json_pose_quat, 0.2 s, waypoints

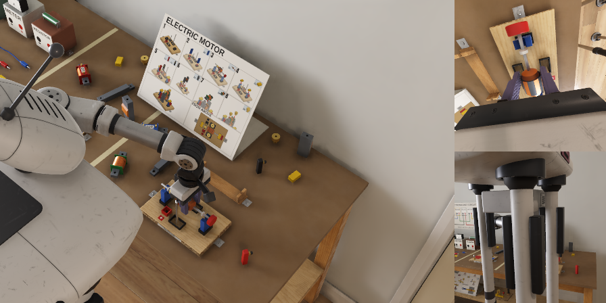R 580 -6 889, 1 0 -100, -100 1 -1, 39. Base. Camera -135 -620 2277, 52 37 -77, 63 -78 5
{"arm": {"position": [0.580, -0.006, 0.889], "rotation": [0.002, -0.704, 0.710, -0.003], "gripper": 0.039}, "base": [0.000, 0.000, 0.000]}

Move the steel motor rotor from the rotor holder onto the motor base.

{"arm": {"position": [0.580, -0.006, 0.885], "gripper": 0.030}}
